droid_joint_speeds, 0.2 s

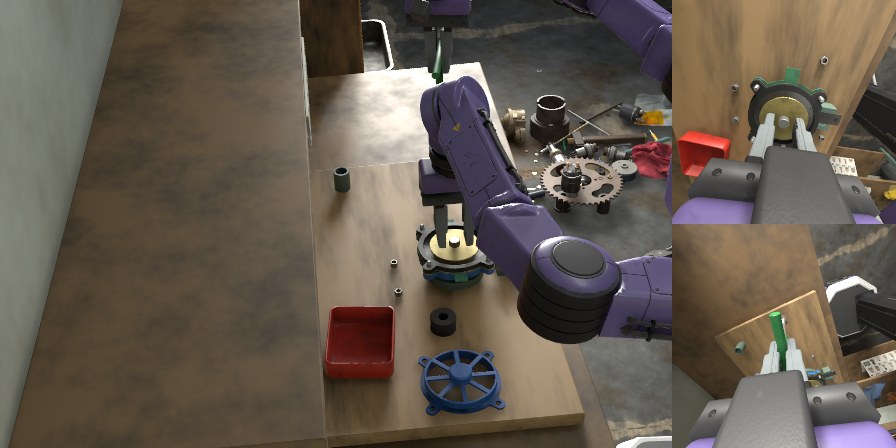R joints 107 67 103 102 -8 -158 -153, 452 -339 215, 0 0 -100, -99 17 0, 11. L joints 99 8 92 86 -43 -115 31, 449 -67 88, 0 0 -100, -100 -6 0, 28. Torso joints 606. Base. Camera 538 1027 982, 6 -78 -62, -100 -1 -7

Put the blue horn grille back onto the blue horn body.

[0.01, -0.02, -0.01, 0.00, 0.01, 0.00, 0.02, 1.00, 0.05, 0.49, 0.04, 0.41, 0.12, -0.10, -0.02, 0.70, 0.000, 0.000, 0.000, 0.00]
